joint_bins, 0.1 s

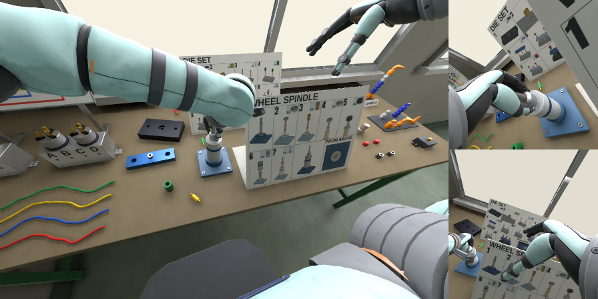R joints 127 119 -77 125 -96 89 -142, 379 -313 385, 12 46 -88, 97 -26 0, 81, tips 13 -10 103, 18 89 104, 3 90 105. L joints 128 16 -98 91 111 -93 143, 457 -117 159, 0 -1 -100, -97 -23 0, 22, tips 12 -22 104, 20 -56 105, 5 -57 105. Torso joints 225. Base. Head -19 44. Camera 146 -29 492, 57 -23 -79, -32 -95 5

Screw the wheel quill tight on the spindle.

128 128 128 128 128 128 128 255 128 128 128 128 128 128 128 128 128 124 132 131 133 118 132 116 20 128 128 128 128 128 128 128 128 128 128 128 128 128 128 128
